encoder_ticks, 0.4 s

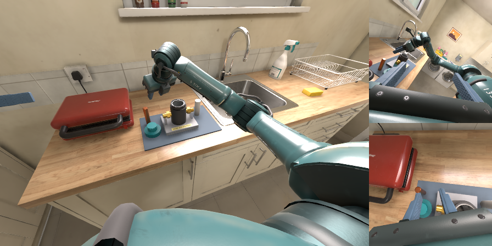R joints 68 23 -48 90 -134 91 30, 612 -101 175, 54 16 -82, 30 -96 0, 41. L joints 35 30 12 114 -65 88 -7, 399 184 335, 11 -99 -7, -92 -13 37, 110. Torso joints 437. Camera 107 -31 462, 69 -27 -67, -37 -93 0
2817,2305,1496,3068,527,3082,2391,41,2442,2394,2188,3343,1310,3054,1969,110,437

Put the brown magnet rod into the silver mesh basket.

2807,2217,1443,2971,463,3000,2413,41,2442,2394,2188,3343,1310,3054,1970,110,437
